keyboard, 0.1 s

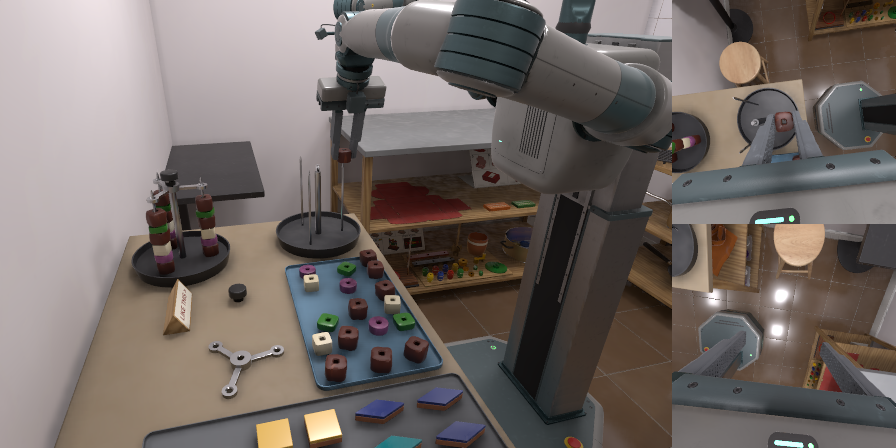R 37 260 1332, 0 100 0, -25 0 97, 128. L 19 286 938, -8 94 32, 96 0 27, 30. Base. Camera 496, 0 44 90, 100 -1 0

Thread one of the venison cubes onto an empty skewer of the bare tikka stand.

L> f12 x3
